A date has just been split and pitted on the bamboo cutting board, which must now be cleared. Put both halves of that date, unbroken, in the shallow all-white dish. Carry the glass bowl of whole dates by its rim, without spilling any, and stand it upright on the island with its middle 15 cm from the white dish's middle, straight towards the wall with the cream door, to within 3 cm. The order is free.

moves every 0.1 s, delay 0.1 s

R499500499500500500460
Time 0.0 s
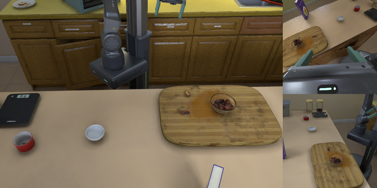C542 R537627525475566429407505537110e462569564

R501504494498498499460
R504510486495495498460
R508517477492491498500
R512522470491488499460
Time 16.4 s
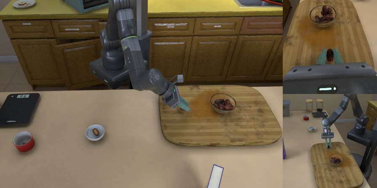C542 R555692436572569498502496400021e482593499

R448491487501515500500
R445498487502516500500
R445499487502517500500
R445499487501517500500
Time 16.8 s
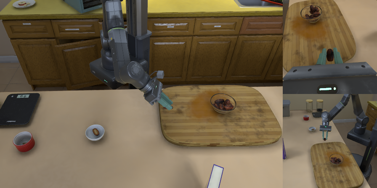C542 R534686430571568483480496402021e472587505

R445499487501517500500
R444500487501517500500
R444500487501517500500
R444500487500517500500
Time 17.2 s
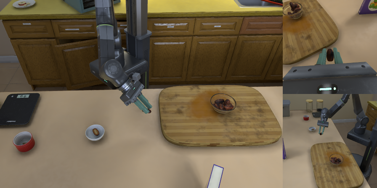C542 R510686424565568467456498410021e463584509

R445499487500517501500
R444499487500517501500
R444499487500517500500
R444501487499516500500
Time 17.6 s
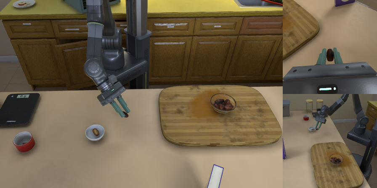C542 R485686418554569452435498424021e455583511

R445503487499516501500
R447506488501514501500
R453510489502511500500
R468517491502507500500
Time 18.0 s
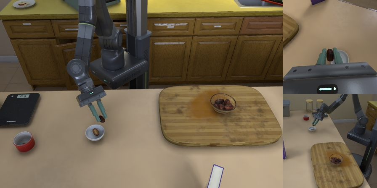C542 R462688412542569441419498441021e448584510

R485520493502504500500
R496513497
hold
hold
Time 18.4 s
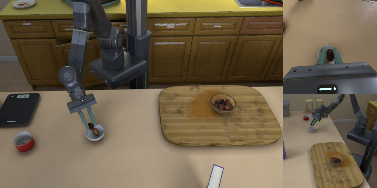C542 R453695408538570440415500447021e444588505

hold
hold
R500499501
R501503500
R502511497
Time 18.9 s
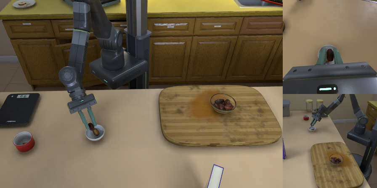C542 R453695408538570440415500447021e444588505

R503516496
R503516498
R501513500
R500510501
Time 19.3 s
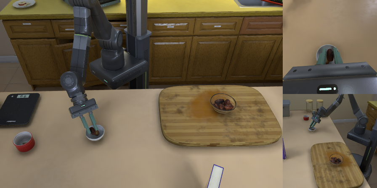C542 R454701407538570440415500447021e444591500

R500506501500500500505
hold
hold
hold
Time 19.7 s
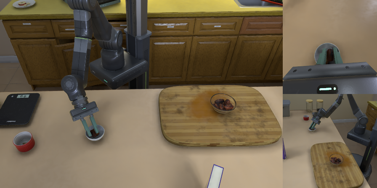C542 R454704407538570440415500447021e444593498

hold
hold
hold
hold
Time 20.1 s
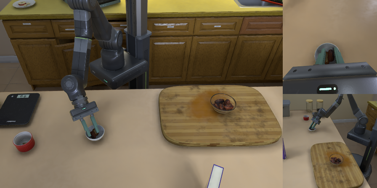C542 R454704407538570440415500447026e444593498

hold
hold
R500499502
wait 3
R500485503
R499471505
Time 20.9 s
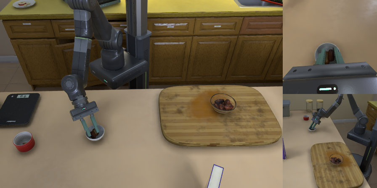C542 R454704407538571440415500447026e444592498

R502459508
R509456510500500500491
R525462513499497501500
R539473517499494502500
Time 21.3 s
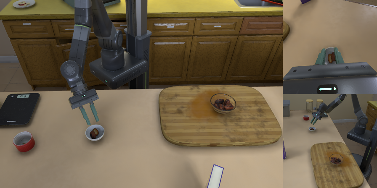C542 R456687410538570440415500447026e445585509

R547485519500492503500
R549492520500491503500
R550495520500490502500
R550496520501490502500
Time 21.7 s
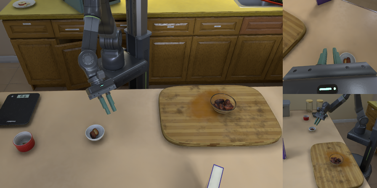C542 R477681418542572444423496437017e453579518

R550496519500490502500
R551496520500490502500
R551496520499490503500
R550495519499489503500
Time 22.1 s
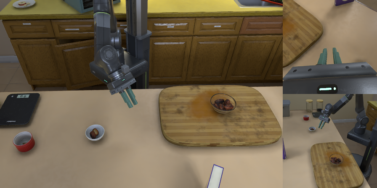C542 R499679426546574451433493426017e461577522

R550494520499489502500
R549495520498489501500
R549495520498489502500
R550495519498489502500
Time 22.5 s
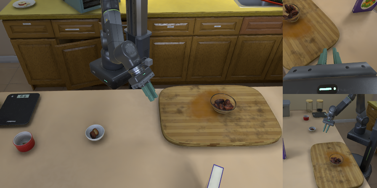C542 R521678434551575457446489416017e467576525

R550495519497490501500
R550495519497490501500
R550495519497489501500
R549495519497489501500
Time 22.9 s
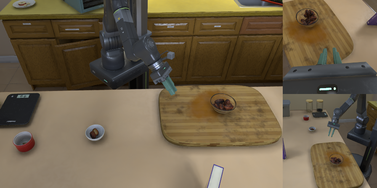C542 R543676442555575462460484410017e474576527

R549495518496490500500
R549495519496491500500
R550495519496491500500
R550495518496490500500
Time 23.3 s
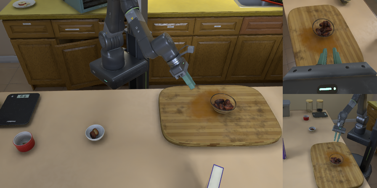C542 R565674450559573467474478406017e482578526

R550497518496491499500
R549499517496492499500
R547503515497493499500
R542509511498494499500
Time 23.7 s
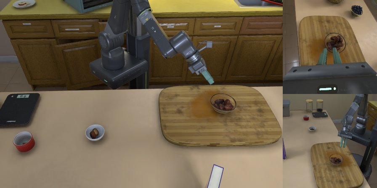C542 R587674458563571470486472405017e491581525

R529515505499495499500
R515518499500497500500
R505511497
hold
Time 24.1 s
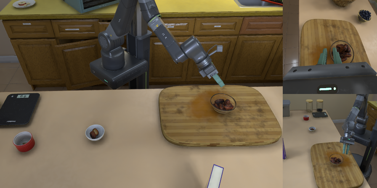C542 R599681459565571473492472404017e501586521

hold
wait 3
R498500499
hold
hold
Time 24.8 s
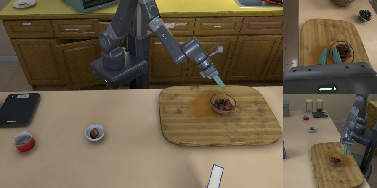C542 R599681459565571473492472404017e502587520

R498499500
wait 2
R500508498
R502516496
R503519495
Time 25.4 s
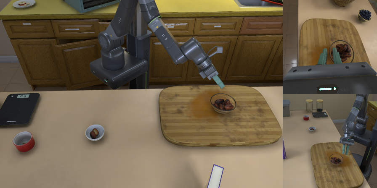C542 R599682458565571473491472405017e502588520

R502517495
R501515496
R501512497
R501509497
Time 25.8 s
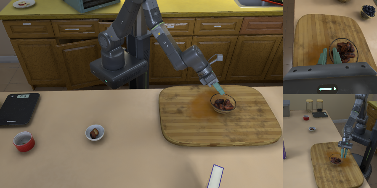C542 R600690456565571473492472404017e507592516

R500506497
hold
R499501500
hold
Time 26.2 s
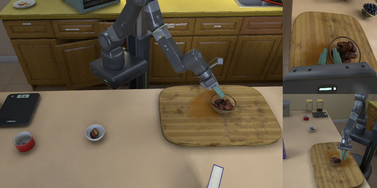C542 R601693455565571473492472404017e509594515

R499499501500500499494
hold
hold
hold
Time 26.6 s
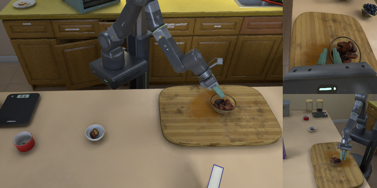C542 R601693455566571473491472404017e509594515

R499500500
R499500500500500500496
hold
R498499500500499500497
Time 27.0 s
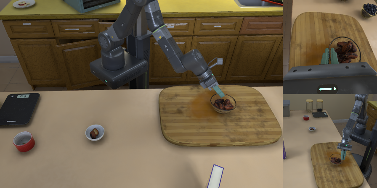C542 R601693455566571473491472404005e509594515

hold
R499499500
R499499501500501500504
hold
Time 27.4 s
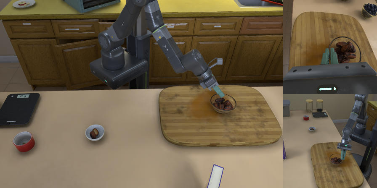C542 R601693455566571474492472404004e509594515

hold
R499499500
hold
hold
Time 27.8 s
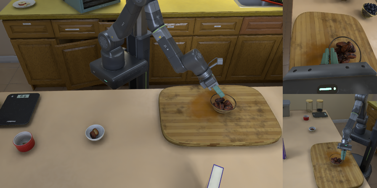C542 R601693455565571474491472404004e509594515

hold
R499492500
R498484499
R493475497
R486470494499500500500
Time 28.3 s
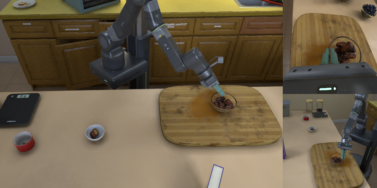C542 R601690455565571473491472404004e507592515

R472475486499502500500
R459486478499505500500
R451495475500506499500
R449499474500507500500
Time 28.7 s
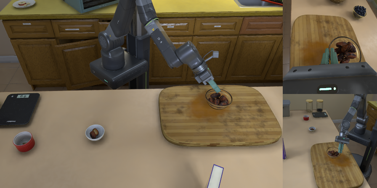C542 R590681449564571471488472405004e498587517

R449500473499507500500
R450500474499507500500
R450500474500507500500
R449499474500507500500
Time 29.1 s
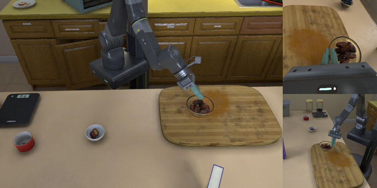C542 R568681437561571465478472406004e489585515

R449500474499506501500
R450500474499506501500
R450500474499507500500
R449500474499507500500
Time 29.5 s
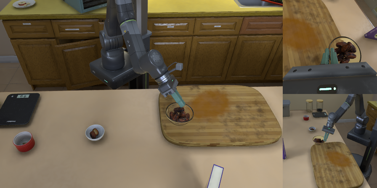C542 R546682426557571459470472409004e480584513

R449500474500507500500
R450500474500507500500
R450500474499507500500
R450500474499506501500
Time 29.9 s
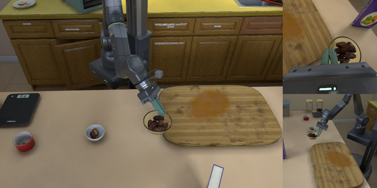C542 R525682414553571454460472412004e472584509

R450499475499506501500
R450499475500507500500
R450500475500507500500
R450499474499507500500
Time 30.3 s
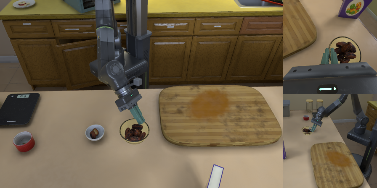C542 R503683402548571449452472417004e463586504

R450499474499507500500
R450501475499506500500
R451505476499506501500
R455509477499506501500
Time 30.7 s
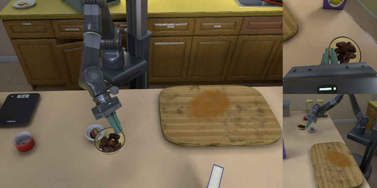C542 R481683391543571444444472422004e454591499

R465517483500504500500
R476523489
R488523495
R496518499
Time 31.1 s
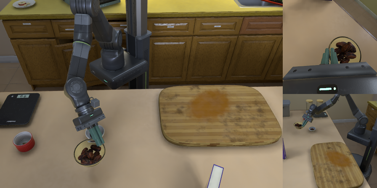C542 R465691382540571442440473425004e447598491

R499509501
R500502502
R500499502499500501500
hold
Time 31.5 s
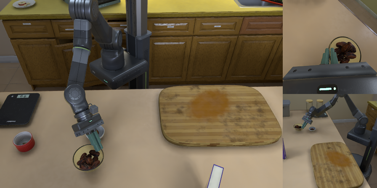C542 R464696382540571442440472425004e446600488

hold
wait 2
R501498502
R501497502
R501497502
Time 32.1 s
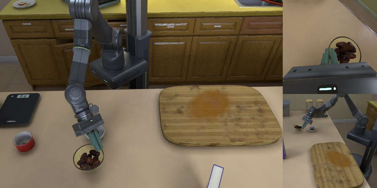C542 R464696382539571442440472425004e446600488

hold
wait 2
R500503502
R500508502
R500509501
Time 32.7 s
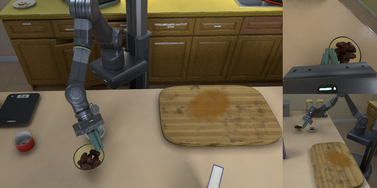C542 R465697382539571442440472425004e447600488

R500507501
R500505501
R500503501
hold
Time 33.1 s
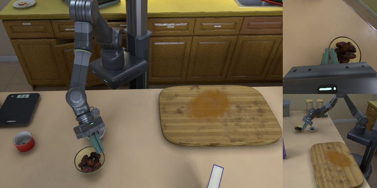C542 R464701382539571442440472425004e447602487

hold
R500499502500500500513
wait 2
R500499501
hold
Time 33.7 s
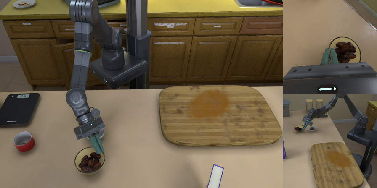C542 R464701382540571442440472425004e447602486

hold
R500497502
R500486506
R500474511500500500533
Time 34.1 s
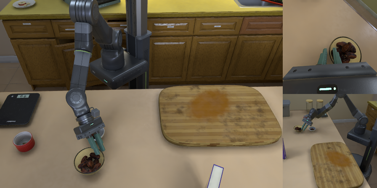C542 R464701382539571442440472425017e447602486

R498463517
R496458521
R492460523
R489466522
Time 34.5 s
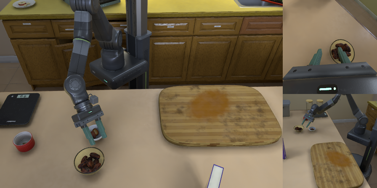C542 R464687388539571442440472425050e447593497

R489473519
R491480516
R495489510
hold
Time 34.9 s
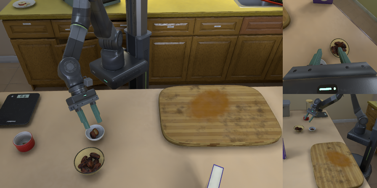C542 R459675396539571442440472425050e446586507

R500499501
hold
hold
hold
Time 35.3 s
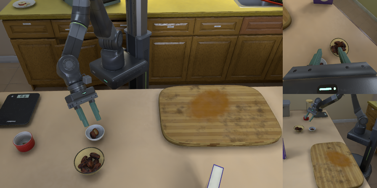C542 R459674397539571442440472425050e446585508

hold
hold
hold
hold
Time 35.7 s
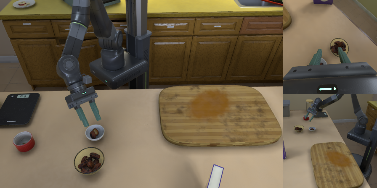C542 R459674397539571442440472425050e446585508

hold
hold
hold
hold
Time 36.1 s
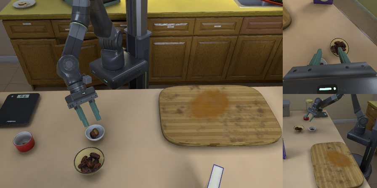C542 R459674397539571442440472425050e446585508

done
